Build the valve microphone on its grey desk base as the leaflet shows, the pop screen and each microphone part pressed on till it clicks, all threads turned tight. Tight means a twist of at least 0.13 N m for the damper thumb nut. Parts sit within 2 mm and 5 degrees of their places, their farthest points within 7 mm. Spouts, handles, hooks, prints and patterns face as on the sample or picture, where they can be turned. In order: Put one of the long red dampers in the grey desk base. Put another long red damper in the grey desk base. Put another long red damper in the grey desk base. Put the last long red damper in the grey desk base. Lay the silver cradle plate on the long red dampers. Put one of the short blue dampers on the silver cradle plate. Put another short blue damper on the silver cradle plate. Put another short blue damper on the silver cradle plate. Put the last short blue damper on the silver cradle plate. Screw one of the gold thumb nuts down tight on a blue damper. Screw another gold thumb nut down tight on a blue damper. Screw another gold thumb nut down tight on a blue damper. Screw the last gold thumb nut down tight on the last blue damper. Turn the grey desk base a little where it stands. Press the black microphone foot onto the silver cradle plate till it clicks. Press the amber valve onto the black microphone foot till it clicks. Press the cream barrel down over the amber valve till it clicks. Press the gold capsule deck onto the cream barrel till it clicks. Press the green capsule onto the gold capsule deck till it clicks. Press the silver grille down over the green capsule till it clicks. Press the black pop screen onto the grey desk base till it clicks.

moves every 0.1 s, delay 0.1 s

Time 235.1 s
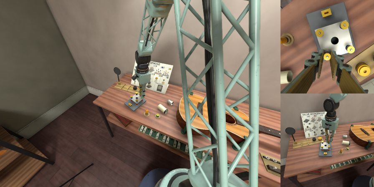C542 R502642402500600500470500595018e522466331 E495542

R501500500500541500500
R500500500500541500500
R500500500500541500500
R501500500500541500500
R501500500500541500500
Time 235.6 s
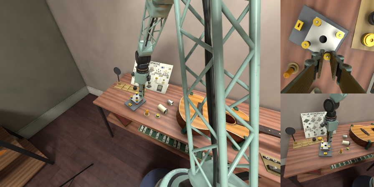C542 R502642402500600500544500590018e522466331 E495542

R501500500500542500500
R500499500500542500500
R500499500500542500500
R500499499500541500500
R500499499500541500500
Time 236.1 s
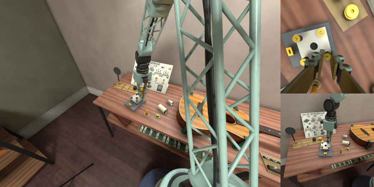C542 R502642402500600500594500535018e522466330 E495542

R500499499500541500500
R500499500500542500500
R500499500500542500500
R500499500500541500500
R500499500500541500500
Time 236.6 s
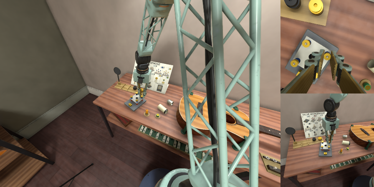C542 R502642402500600500592500461018e522466330 E495542

R500499500500541500500
R499499500500542500500
R499499500500542500500
R499499500500541500500
R500499500500541500500
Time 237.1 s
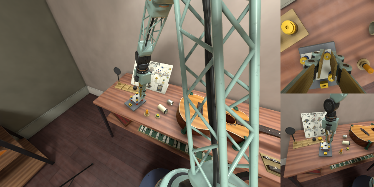C542 R502642402500600500540500408018e522466330 E495542

R499499500500541500500
R499499500500542500500
R499499500500542500500
R500499500500538500500
R500499501500525500500
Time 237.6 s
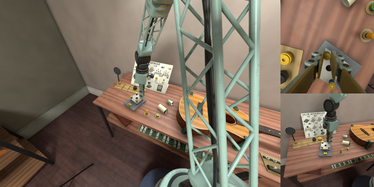C542 R502642402500600500460500408018e522466330 E495542

R500499501500513500500
R500499500500505500500
R500499499500503500500
R500499500
hold
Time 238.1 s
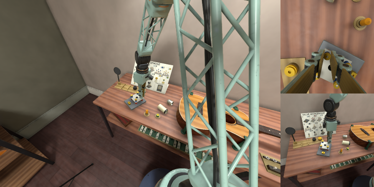C542 R502642402500600500444500417018e522466330 E495542

hold
R500499500500501500516
hold
hold
hold
hold
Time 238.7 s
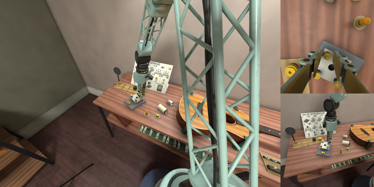C542 R502642402500600500443500418034e522466330 E495542

hold
R500487500500500500540
R500472500500500500540
R500458500500500500540
R499455501500499500540
R498454500499495500540
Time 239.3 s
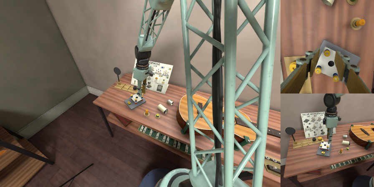C542 R502632402500600500443500418053e524461324 E495542

R495456499499489500540
R489465500499475500540
R483474499499461500540
R479487499499454500535
R479496498500453500500
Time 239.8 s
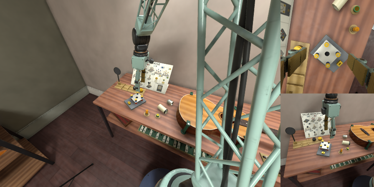C542 R496611402500600500482500402132e525455312 E495542

R479507499500454500500
R480518498500455500500
R484531499500465500500
R490541499500477501500
R495545500500488501500
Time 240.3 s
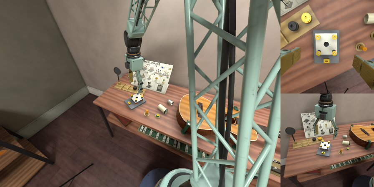C542 R487617401501600500551500414145e520458316 E495542

R498545500
R500544500
R500543500
R500536499
R500525500
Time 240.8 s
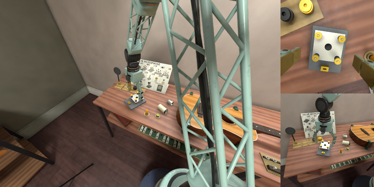C542 R486641401501600499560499420145e514467329 E495542

R500513500
hold
hold
hold
R500505500
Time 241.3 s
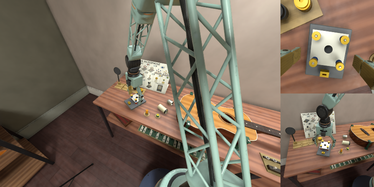C542 R486648401500600500560500420145e512470334 E495542

R500511500
R500518501
R500519501
R500518500
R500513499
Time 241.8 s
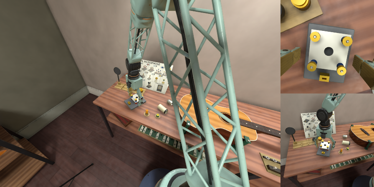C542 R486654401500600500560500420145e511473337 E495542

R500506500
hold
hold
R500500500500500500477
hold
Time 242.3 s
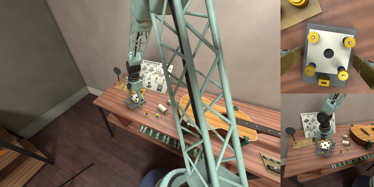C542 R486658401500600500560500420145e510475340 E495542

hold
hold
hold
hold
R500500500500500500493
R500500500500500500504
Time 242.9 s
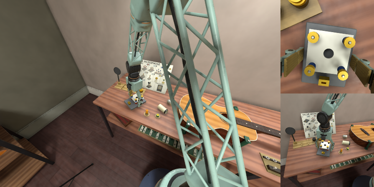C542 R486658401500600500560500420127e510475340 E495542

hold
hold
hold
hold
hold
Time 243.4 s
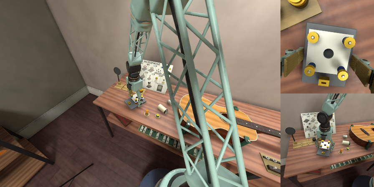C542 R486658401500600500559500419127e510475340 E495542

hold
R499500501
hold
R500500500500498500500
R500500501500496500500
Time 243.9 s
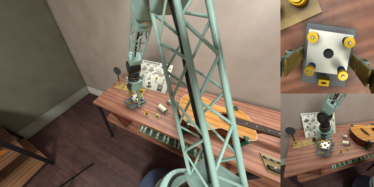C542 R486658401500600500560500420127e510475339 E495542

R501500500499492500500
R501500500500489500500
R501500500500487499500
R502500499500486499500
R503500499500486499500
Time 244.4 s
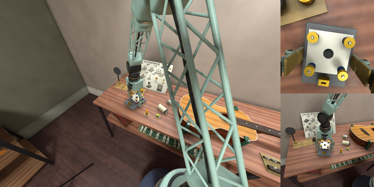C542 R486658401499600500571501429128e510475340 E495542

R502500499500485500500
R501500500500485499500
R501500499499486499500
R502500500499486499500
R501500500500486499500
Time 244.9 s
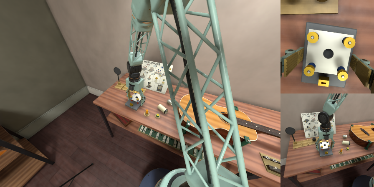C542 R487658400499600500586501449128e511475339 E495542

R502500500500486499500
R502500500500486499500
R502500500500487499500
R501499500500490499500
R501499500500494499500
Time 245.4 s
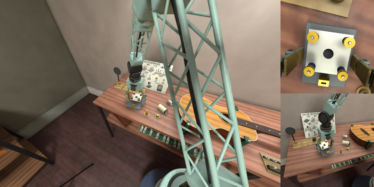C542 R488658400499600500596501472128e511475339 E495542

hold
hold
hold
hold
R500499500499500499515
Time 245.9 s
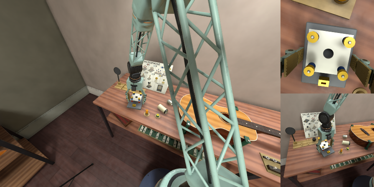C542 R488658400499600501597501477127e511474339 E495542

hold
hold
hold
hold
hold
hold
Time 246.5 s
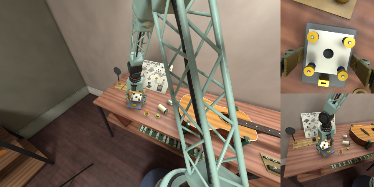C542 R488658400499600501597501477132e511474339 E495542

hold
hold
hold
R500494500
R500486500
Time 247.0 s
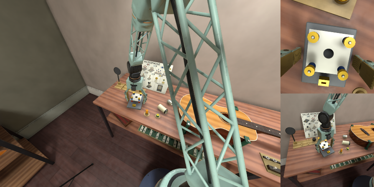C542 R488658400500600500597500477143e511475339 E495542

R500474500
R500466500
R500462499
R500463500
R500472501
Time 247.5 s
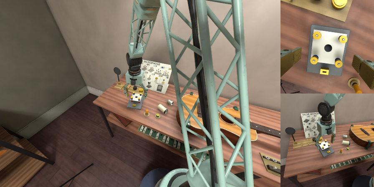C542 R488642400500600501597500477143e514467330 E495542

R500482500
R500492500
hold
hold
hold
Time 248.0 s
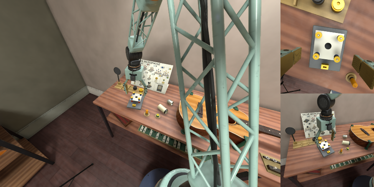C542 R488635400500600500597500477143e516464325 E495542

R499497506500498500460
R499495513500495500460
R498495525500490500460
R497497534500486500460
R496498541500484500460
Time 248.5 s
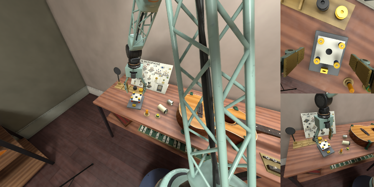C542 R487633408500600500599500488121e516465328 E495542

R496499542500483500460
R496500543501482500460
R496501543501482500472
R497502543502482500500
R496506542502483501500
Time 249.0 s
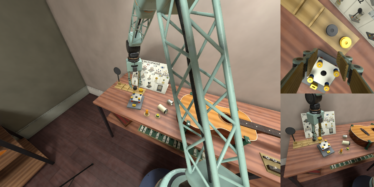C542 R486633430500600498598500520058e515475341 E495542

R497513538502485501500
R497520533502487500500
R498522520502492500500
R499518507
R500510500
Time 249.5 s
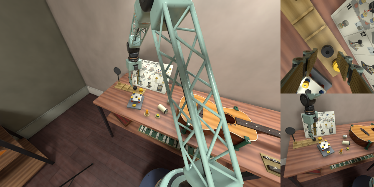C542 R484641445500600498591500541058e513487355 E495542

hold
R500500500501500500500
R500500500
R500502500
R500508500
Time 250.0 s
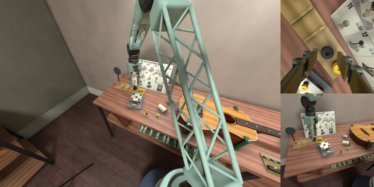C542 R484643445500600500591500541057e513487355 E495542

R500517501
R500521501
R500519500
R500512499
hold
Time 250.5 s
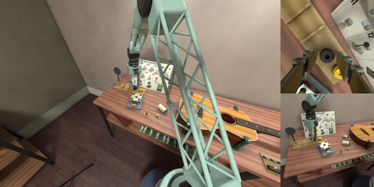C542 R484651445500600500591500541057e512491358 E495542

hold
hold
R500500500500500500460
R500500500500500500460
R500500500500500500460
R500500500500500500460
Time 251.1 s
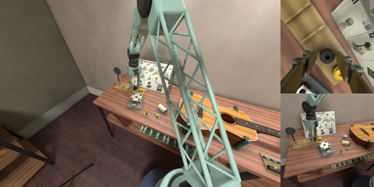C542 R484651445500600500591500541055e511491359 E495542

R500500500500500500460
R500500500500500500490
R500500500500500500490
R500500500500500500490
hold
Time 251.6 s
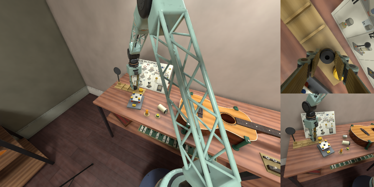C542 R484651445500600500591500541041e511491359 E495542

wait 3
R500491500
R500480500
R501463499
R501454497500498500500
R502454483499489500500
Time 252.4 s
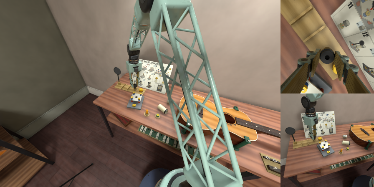C542 R485641445500600500591500541041e513487355 E495542

R503463467499478500500
R505478454500470500500
R507489447499466499500
R507499444498465499500
R506505446497465499500
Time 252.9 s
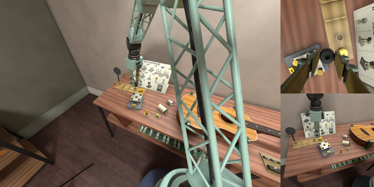C542 R487628422500600502558498581041e517469333 E495542

R506514452498469499500
R505523461498475499500
R503525475498485500500
R501521490498493500500
R500513498
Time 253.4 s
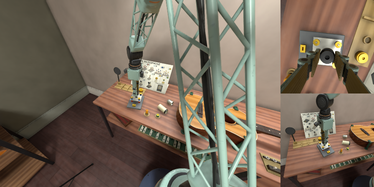C542 R489636405500600502525499597041e517465328 E495542

R500506500
R500502500
hold
hold
hold
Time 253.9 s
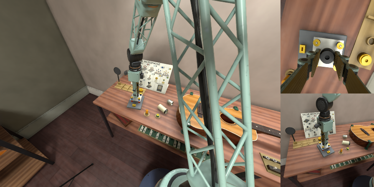C542 R489639405500600500524500597041e516467331 E495542

R500502500
R501504500
R501506500
R500504500
R500502500
hold
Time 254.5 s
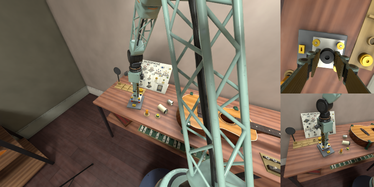C542 R489641405500600500524500597041e516468332 E495542

R500500500
hold
hold
R500504499
R500508499
R500511500
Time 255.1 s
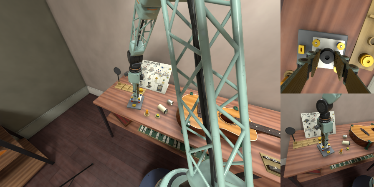C542 R489643405500600500524500597041e515468332 E495542

R500510500
R500514500
R500518500
R500518500
hold
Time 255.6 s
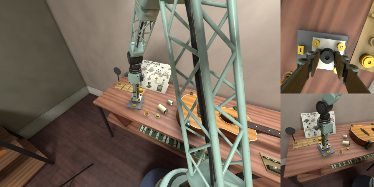C542 R489644405500600500524500597041e515469334 E495542

hold
R500512500
R500508500
R500503500
R500499500
R500498500
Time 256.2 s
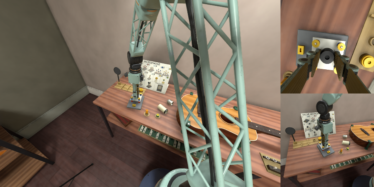C542 R489644405500600500524500597041e515469333 E495542

hold
hold
R500498500500500500512
hold
hold
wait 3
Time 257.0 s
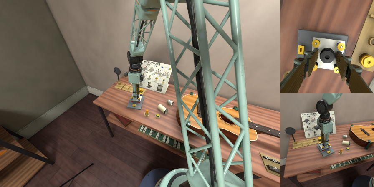C542 R489643405500600500524500597053e515469333 E495542

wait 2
R500491500
R501481498
R508474487
R515476474
R523484460
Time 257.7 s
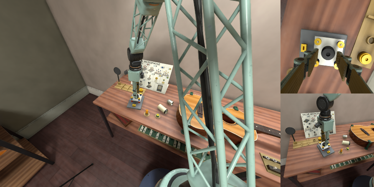C542 R490637403500600500524500597053e517465328 E495542

R527492453
R530499450
R530500449
R528504451
R525507456
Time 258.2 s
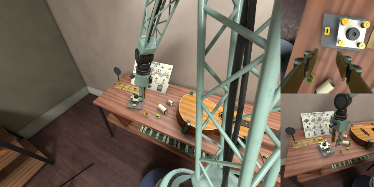C542 R503632380499600502524498597053e526454310 E495542

R517513471
R509515485
R503512495
hold
hold
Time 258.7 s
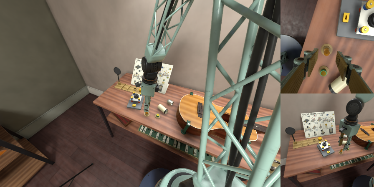C542 R511638366499600501524499597053e529452306 E495542

hold
R500507501500500500480
R499515501500500500500
R499523501
R500525500
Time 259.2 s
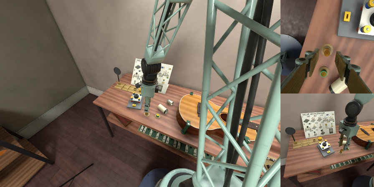C542 R511641366500600500524500597042e528454309 E495542

R500523500
R500517499
R500509500
hold
hold
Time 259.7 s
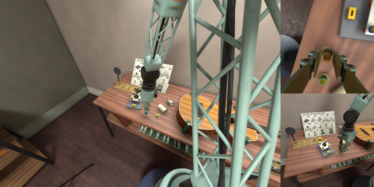C542 R511651366500600500524500597034e525459319 E495542

hold
R500500500500500500466
hold
hold
hold
hold
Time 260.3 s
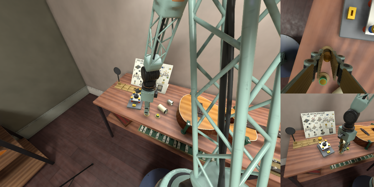C542 R511651366500600500524500597019e525459319 E495542

hold
hold
hold
hold
hold
R500492500
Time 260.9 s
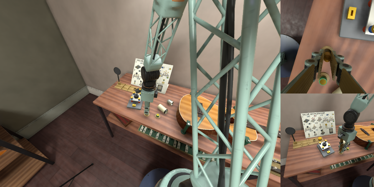C542 R511651366500600500524500597018e525459319 E495542

R499482500
R498468503
R495461509
R488464521
R480474535
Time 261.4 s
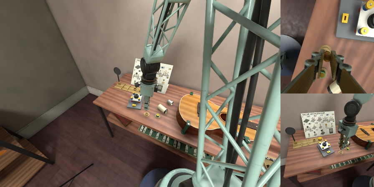C542 R509637369500600501524499597018e528454309 E495542

R475483544
R474487546
R473490546
R474492546
R475496544
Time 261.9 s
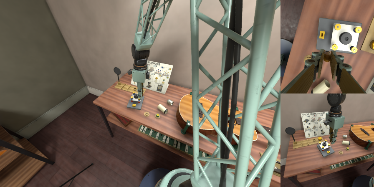C542 R497629391501600499524501597018e523457315 E495542

R477500540
R484507527
R492512514
R497511505
R499506501
